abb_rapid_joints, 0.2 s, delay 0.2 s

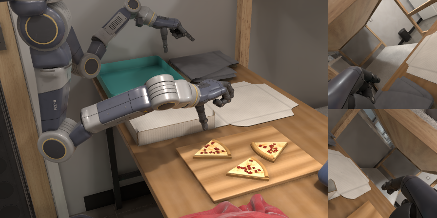R joints 14 0 13 113 49 -65 -53, 492 -240 137, 48 13 -86, 79 36 50, 96, tips 15 -12 123, 24 105 124, 6 106 125, -10 40 66, -21 39 60. L joints 18 29 10 88 37 -74 -50, 602 300 158, 37 -8 -92, -84 39 -37, 72, tips 15 12 123, 16 -106 124, 6 -44 75, -10 -40 66, -21 -39 59. Torso joints 567. Base. Camera 53 -1061 621, 29 84 -46, 94 -35 -5
T_ROB_R: MoveAbsJ [13.5,0.2,13.4,112.7,48.6,-65.1,-53.2], vmax, fine, tool0;
T_ROB_R: g_MoveTo 96.0;
T_ROB_R: Set_thumb [15.0,-12.3,123.0];
T_ROB_R: Set_index [23.7,105.4,124.3];
T_ROB_R: Set_middle [6.1,106.3,125.3];
T_ROB_R: Set_ring [-9.9,40.2,66.5];
T_ROB_R: Set_little [-21.1,39.2,60.1];
T_ROB_L: MoveAbsJ [18.1,29.3,9.7,88.2,37.2,-74.3,-49.8], vmax, fine, tool0;
T_ROB_L: g_MoveTo 72.0;
T_ROB_L: Set_thumb [15.1,12.3,123.0];
T_ROB_L: Set_index [15.5,-105.6,123.8];
T_ROB_L: Set_middle [5.9,-43.9,74.6];
T_ROB_L: Set_ring [-10.0,-40.2,66.5];
T_ROB_L: Set_little [-21.0,-38.7,59.4];
Set_torso [567.0];
Set_base [0.0,0.0,0.0];

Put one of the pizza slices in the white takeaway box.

T_ROB_R: MoveAbsJ [13.2,2.5,13.0,111.1,45.6,-65.6,-50.9], vmax, fine, tool0;
T_ROB_R: Set_thumb [14.9,-12.0,123.1];
T_ROB_R: Set_index [23.8,105.4,124.3];
T_ROB_R: Set_middle [5.4,106.3,125.3];
T_ROB_R: Set_ring [-10.0,40.4,66.4];
T_ROB_R: Set_little [-21.4,39.3,60.3];
T_ROB_L: MoveAbsJ [18.0,29.5,9.7,87.6,37.1,-74.0,-49.8], vmax, fine, tool0;
T_ROB_L: g_MoveTo 71.9;
T_ROB_L: Set_thumb [15.1,12.0,123.1];
T_ROB_L: Set_index [15.4,-105.7,123.9];
T_ROB_L: Set_middle [5.9,-43.5,75.0];
T_ROB_L: Set_ring [-10.1,-40.5,66.1];
T_ROB_L: Set_little [-20.7,-38.7,59.4];
Set_base [3.9,0.0,0.0];
